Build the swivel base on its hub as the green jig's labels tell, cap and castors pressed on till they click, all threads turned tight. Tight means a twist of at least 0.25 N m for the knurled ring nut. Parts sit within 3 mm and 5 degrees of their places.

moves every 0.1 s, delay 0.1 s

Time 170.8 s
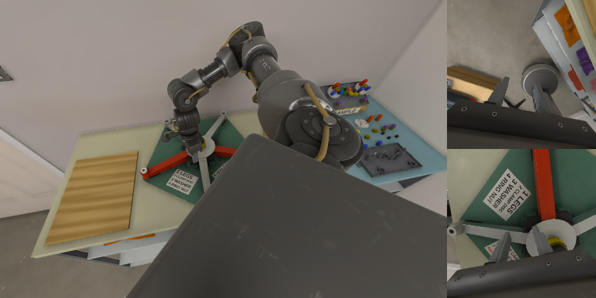C552 R473650358494600497452499588045e526552384 L385629213500600500563500578051e369537160 E443552

R573501513499520501500
R573501514499520501500
R573501514499520501500
R574501514499521502500
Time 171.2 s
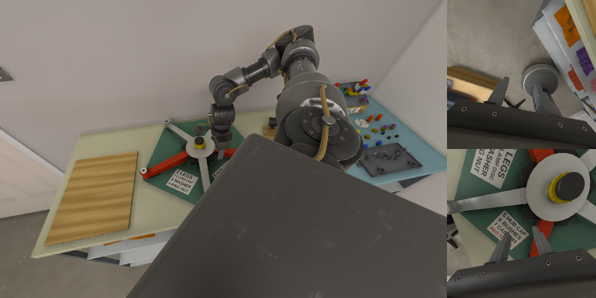C552 R500650364491600498477500597045e559553379 L385629213500600500563500578051e369537160 E443552

R574501514500521502500
R573500514500520502500
R573500515500520502500e574502446
R573500515500520502500e568505441
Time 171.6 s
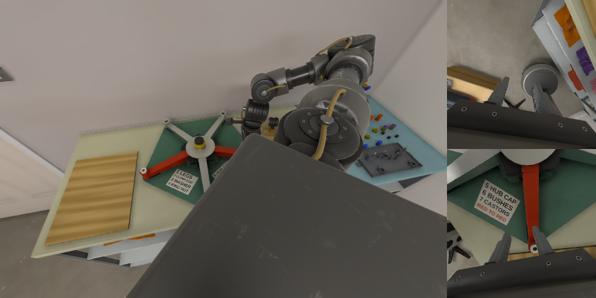C552 R528650369488599500503500600045e590553362 L385629213500600500563500578051e369537160 E443552

R573501514501521502500
R574501514501521502500
R574501514501521501500
R574501515501520502500e531497451
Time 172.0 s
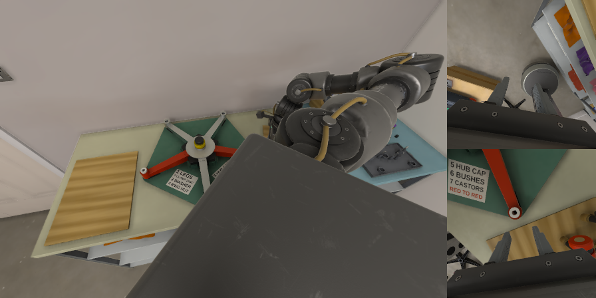C552 R556651375486599504530500595045e610554341 L385629213500600500563500578051e369537160 E443552

R573500515501520502500e525499455
R573500515501520502500e519501463
R573500515501520501500e513499471
R574501515502520501500e510499476
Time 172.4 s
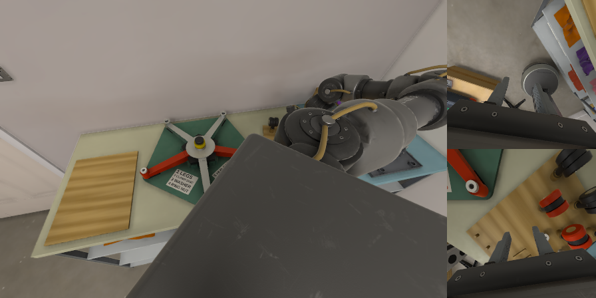C552 R583651381485598509554501584045e618553326 L385629213500600500563500578051e369537160 E443552

R574502515502521501500e507501483
R569510514502520501500e503507490
R561521513501517501500e498516499
R545528509501512500500
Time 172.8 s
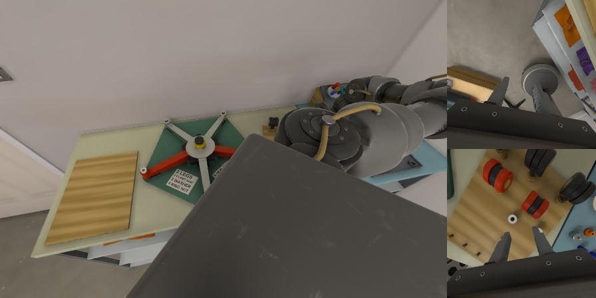C552 R609654386486598515573501568045e619555322 L385629213500600500563500578051e369537160 E443552

R524529506
R507521503
R499511501
hold
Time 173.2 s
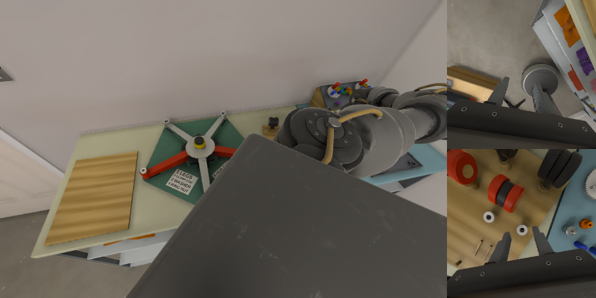C552 R615662388486598516577500564045e618561324 L385628213500600500563500578051e369536159 E443552

R500501499500501500500
hold
hold
hold
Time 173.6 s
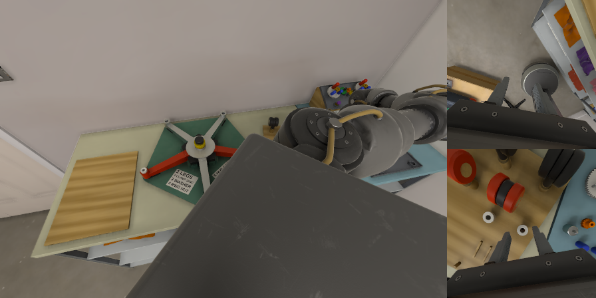C552 R616663388487598516577500564045e618562324 L385629213500600500563500578051e369536160 E443552

hold
R499499500
R499500500500501500500
R500504501500506500500
R500510502500512500500
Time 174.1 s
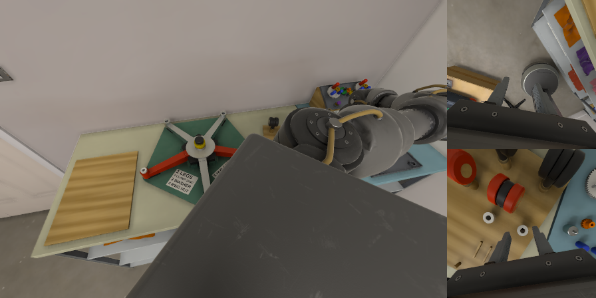C552 R615663388487598516578500563045e618562324 L385629213500600500563500578051e369537160 E443552

R500516502500511500500
R500517501500506500500
R500513500500502500500
R500506500
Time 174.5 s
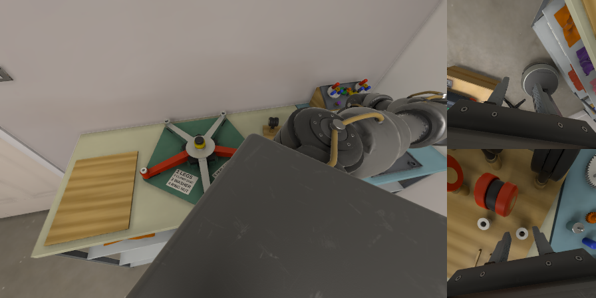C552 R615668388488598517584500554045e617567324 L385628213500600500563500578051e369536160 E443552

hold
hold
R500500499500500500468
R500500500
hold
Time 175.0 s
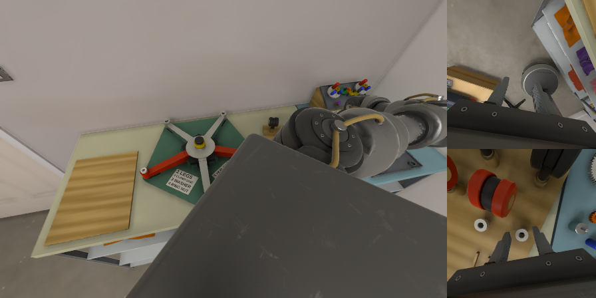C552 R616669388489598518585500553042e617567324 L385629213500600500563500578051e369536160 E443552

hold
hold
hold
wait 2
R499484500
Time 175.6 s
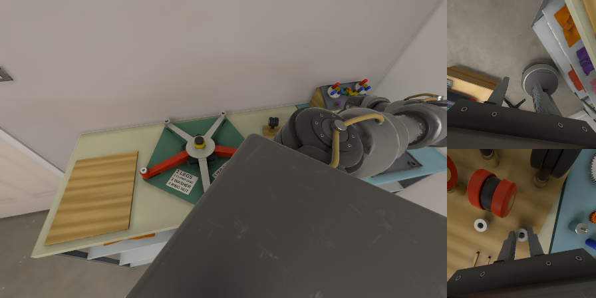C552 R616669388489598518585500553024e617567324 L385629213500600500563500578051e369536160 E443552

R498467501
R492447503500501500500
R482440507500502500500
R465445516500503500500
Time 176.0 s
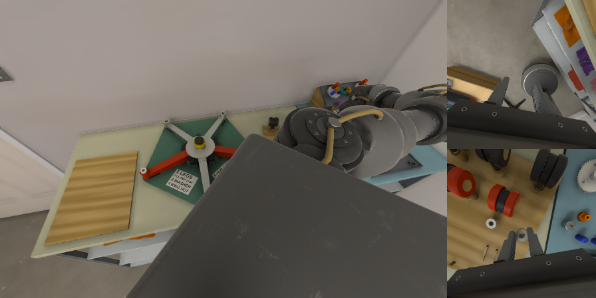C552 R613653389489598518585500552024e619557322 L385628213500600500563500578051e369537160 E443552

R450460524500504500500
R438480530500505500500e487498531
R433494532500506500500e482507538
R431500533500507501500e476511546
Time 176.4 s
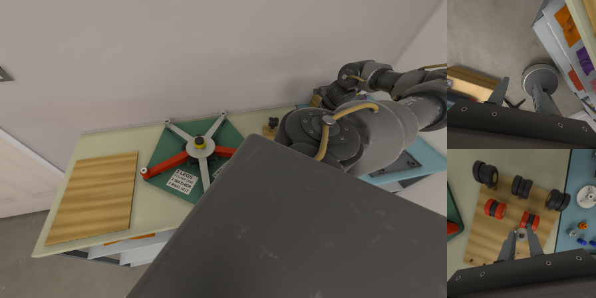C552 R592643399491598519588500547024e615554331 L385629213500600500563500578051e369537160 E443552

R431502533500507500500e471509548
R430500533500507500500
R430501532500506500500
R431501532500506500500
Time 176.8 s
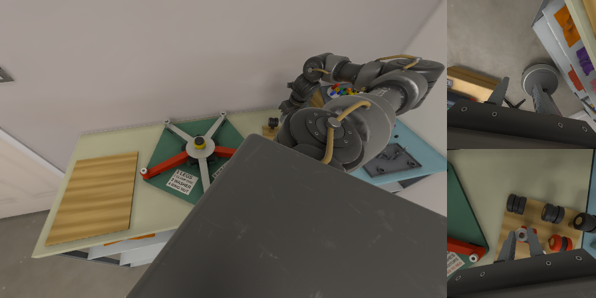C552 R566644411492598519592500538024e603556350 L385629213500600500563500578051e369537160 E443552

R432501532500507500500
R432501532500507500500
R432501532500507501500
R431501532501506500500
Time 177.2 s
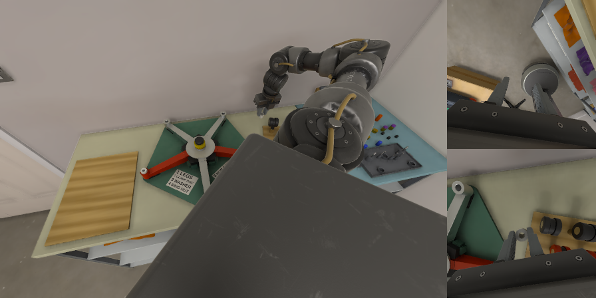C552 R540644423494598519595500530024e583553368 L385629213500600500563500578051e369537160 E443552

R431501532501506500500
R431501532501506500500
R432502532500507500500
R435506530500506500500e421503520
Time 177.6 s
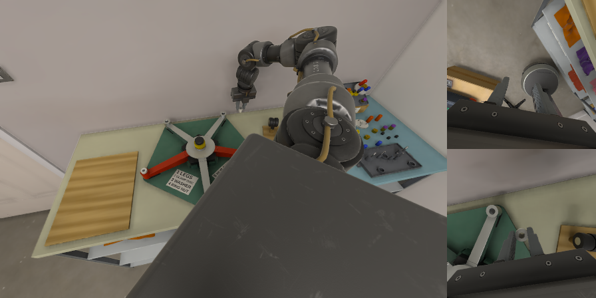C552 R514645435496598520598500522024e555552380 L385629213500600500563500578051e369537160 E443552

R443511527500505500500e424508513
R462515519501503500500e446510506
R482518508501502500500
R498515502
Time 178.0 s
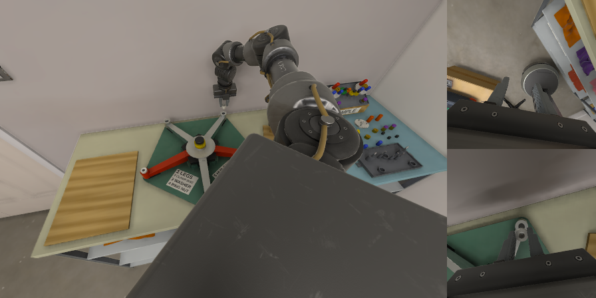C552 R498650443497598520599499517024e534555383 L385629213500600500563500578051e369536160 E443552

R502507500
hold
hold
hold
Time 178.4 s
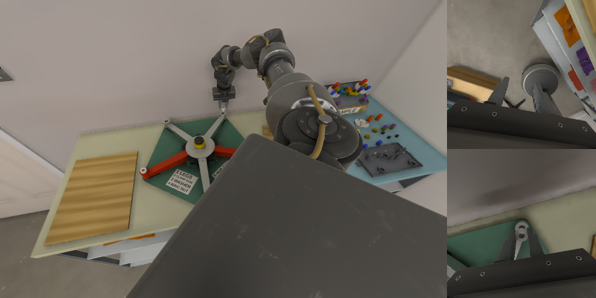C552 R498651443497598521599500517024e533556383 L385628213500600500563500578051e369536160 E443552

hold
hold
hold
hold
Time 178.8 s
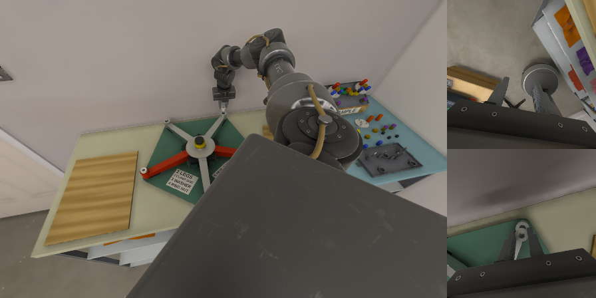C552 R498651443497598521599500517024e533556383 L385628213500600500563500578051e369536160 E443552

R500509501
R500517501
R500521501
R501517501
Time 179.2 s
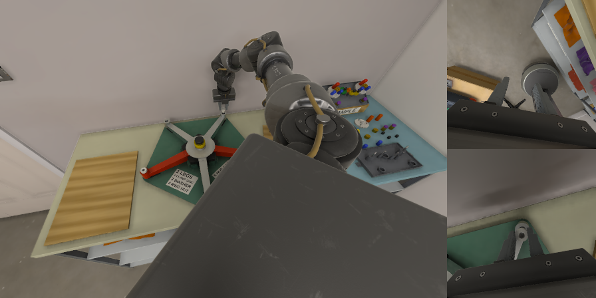C552 R498656443497598521599500517024e531559383 L385628213500600500563500578051e369536160 E443552

R500515500
R501515499
R500517499499500500500
R501519500
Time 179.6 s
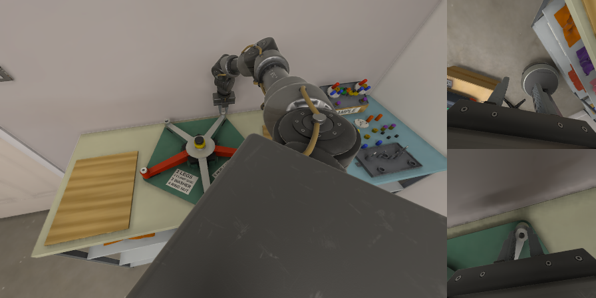C552 R498660444496598522599500517024e529562384 L385628213500600500563500578051e369536161 E443552

R501516500
hold
R501507500
R501501500
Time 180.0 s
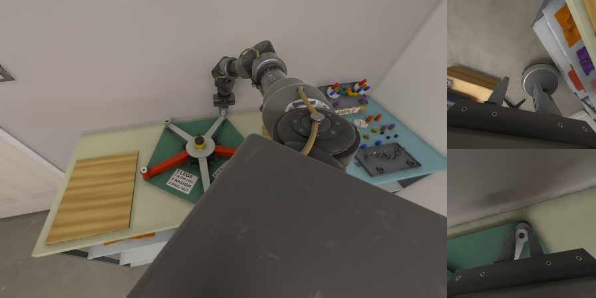C552 R498661445496598521599500517024e528563384 L385629213500600500563500578051e369537161 E443552

R501500500
hold
R501499500
hold
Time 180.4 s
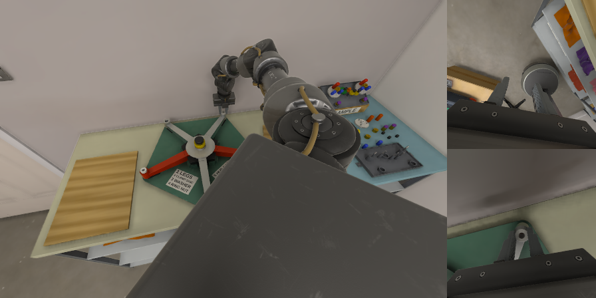C552 R498661443496598520599500517024e529562383 L385628213500600500563500578051e369536160 E443552

hold
R501499500500500500518
hold
hold
hold
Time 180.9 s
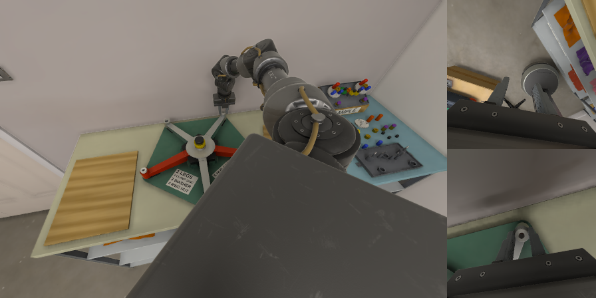C552 R498661443496598520599500517041e529562383 L385628213500600500563500578051e369536160 E443552

hold
hold
R503494497
R509483494501501500500
R525476485502502500503e545476500
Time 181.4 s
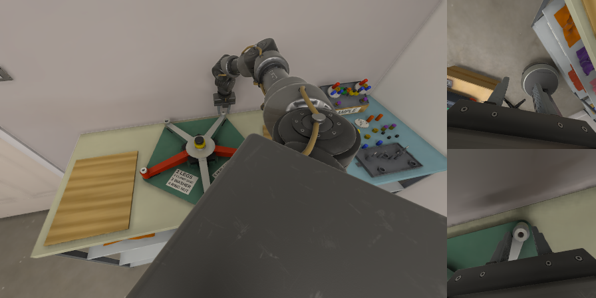C552 R500659442497598520599500517042e533560383 L385628213500600500563500578051e369536159 E443552

R544479474502504500500
R560487464502504501500
R565492461503505501500
R567494460503505501500
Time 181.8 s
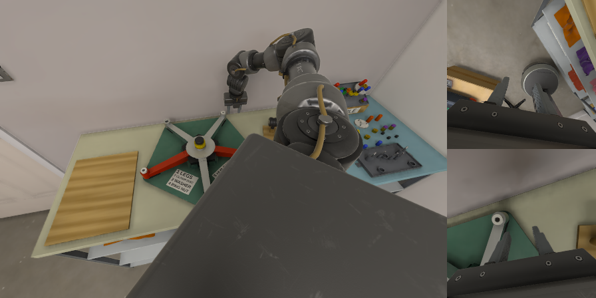C552 R519653431497597524599500511045e560554379 L385629213500600500563500578051e369537160 E443552

R564494461503505500500
R565494460503505500500e571499459
R565494460503505500500
R566495460503505500500
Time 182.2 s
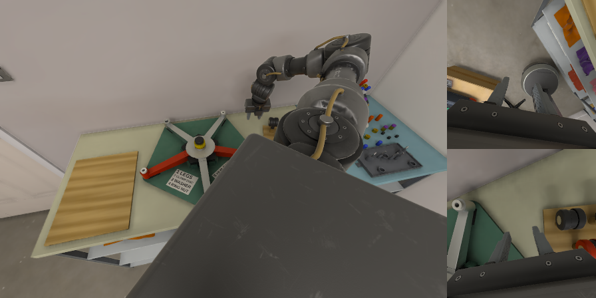C552 R544650417499596529600500505045e588553365 L385629213500600500563500578051e369537160 E443552

R567494460503505500500e557499445
R566494461503505500500e554498441
R566494460503505500500e550497436
R566496460503505500500e544495434
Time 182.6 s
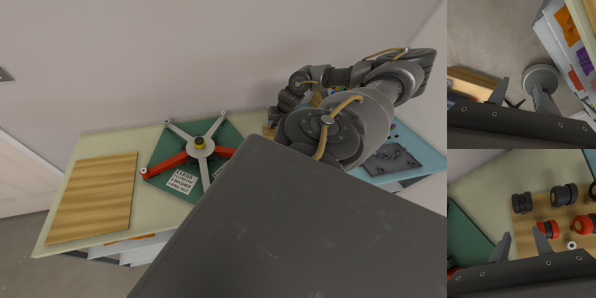C552 R568648402501595533600500498045e608552343 L385628213500600500563500578051e369536160 E443552

R566498461504505500500e537494432
R559511465503505500500e528502441
R549529471503504500500e517515454
R532540481e508524473
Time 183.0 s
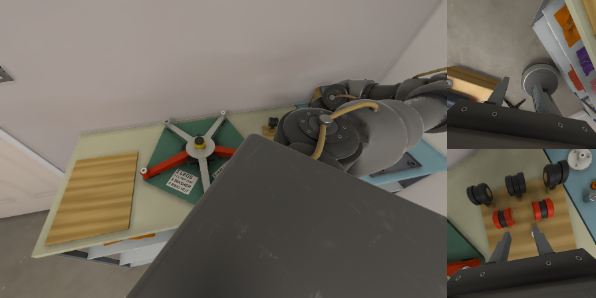C552 R591652389503593537600500492045e620553321 L385629213500600500563500578051e369537160 E443552

R516537491e502525488
R504524498e499517498
R500512500
R500503499500501499500
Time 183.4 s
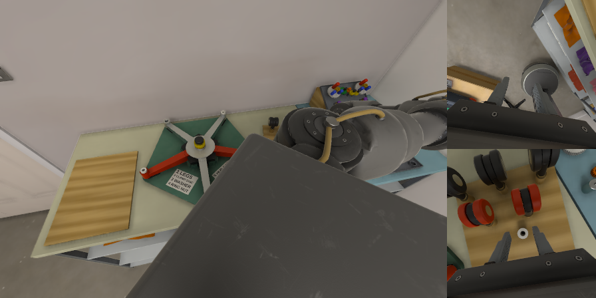C552 R595662386503593537600500491045e620560317 L385629213500600500563500578051e369537159 E443552

hold
hold
hold
hold
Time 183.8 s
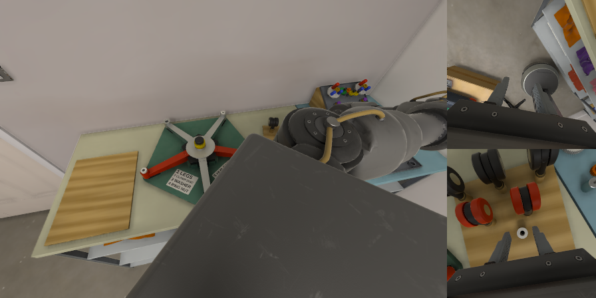C552 R595662386504593537600500490045e620560318 L385629213500600500563500578051e369537160 E443552

R500506501500507500500
R500511501500513501500
R499517501500512501500
R500518501
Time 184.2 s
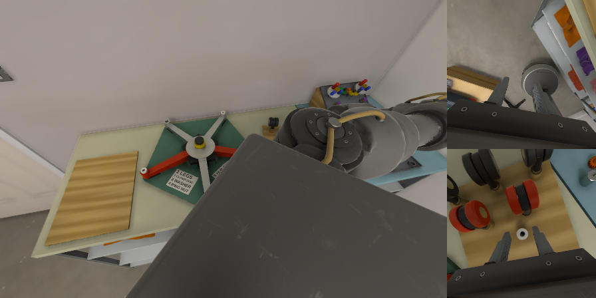C552 R595666387507593537598501479045e619564320 L385629213500600500563500578051e369537160 E443552

R500514500
hold
R500501499
hold
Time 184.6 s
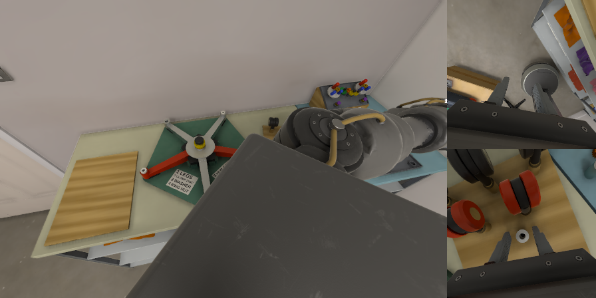C552 R595669387508593537598501478045e619566320 L385629213500600500563500578051e369537160 E443552

R500500499500500500468
hold
hold
hold
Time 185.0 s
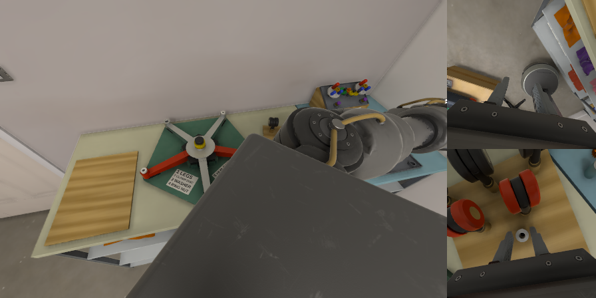C552 R595669386508593537598501478025e619566320 L385629213500600500563500578051e369537160 E443552

hold
hold
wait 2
R500485500
R500468500
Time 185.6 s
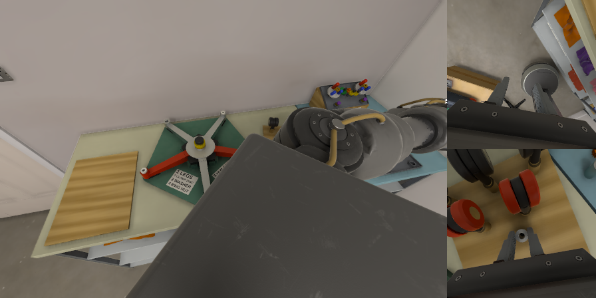C552 R595668386508593537598501478024e619565320 L385629213500600500563500578051e369537160 E443552

R500448500
R500439500
R500445500e504464493
R500461500e503476495
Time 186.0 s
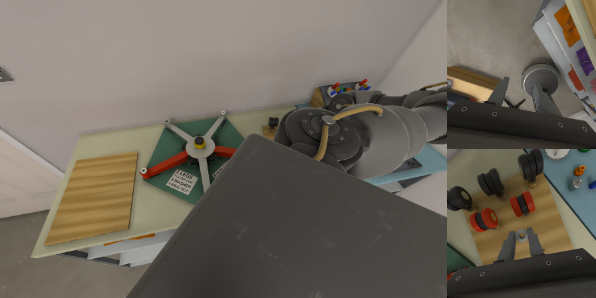C552 R595648386508593537598501478024e621551318 L385629213500600500563500578051e369537160 E443552

R500481501e501489497
R500493501e501496501
R500499501
hold
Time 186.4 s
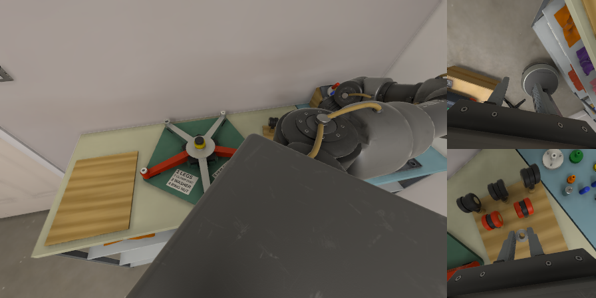C552 R595643386508593536598500478024e621548317 L385628213500600500563500578051e369536160 E443552

hold
B500500505
B500500519
R499500501 B500500536
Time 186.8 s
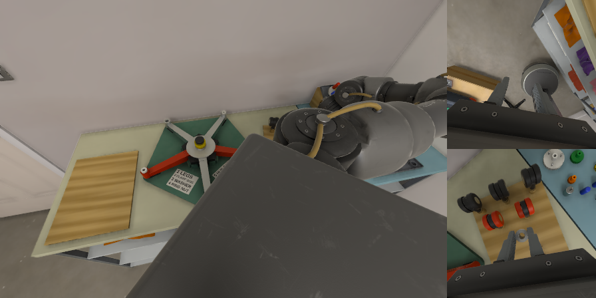C552 R595643386508593537598501478024e621548317 L385628213500600500563500578051e369536160 E443552

L500500499 B500500544
R498499500500500499500 B500500537
B500500519
R502500499 L500500501
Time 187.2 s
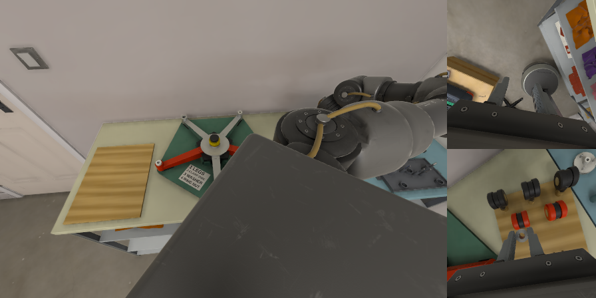C552 R595642387508593537598500478024e622547318 L385629213500600500563500578051e369536160 E443552

hold
hold
hold
hold
